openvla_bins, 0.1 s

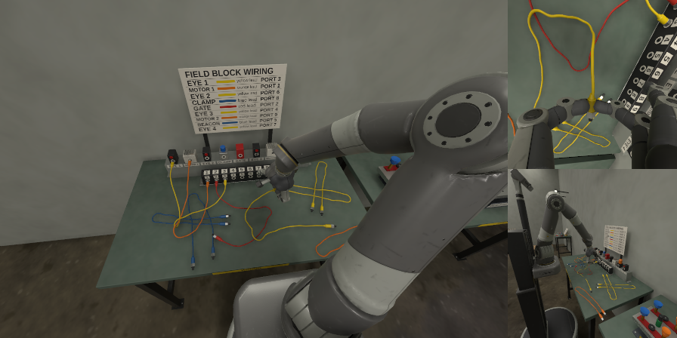R 93 85 831, -5 47 88, -40 -81 42, 5, tips 0 -16 157, 30 96 176, 0 12 160, -30 96 176. Base. Head -8 47. Camera 815, 0 -68 -73

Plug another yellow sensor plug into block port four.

114 121 126 133 111 114 0 128 128 128 128 128 128 128 128 128 128 128 128 128 128 128 128 128
